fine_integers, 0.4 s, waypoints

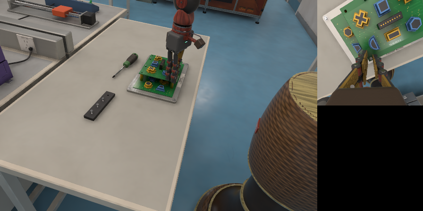R 551 -34 72, 0 0 -100, -24 -97 0, 14. Camera 335 660 531, 27 -71 -65, -90 -43 11
55116,-3448,7153,31169,-3784,2,1380

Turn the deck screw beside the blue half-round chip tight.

53464,-3815,7390,31185,-3793,40,1295
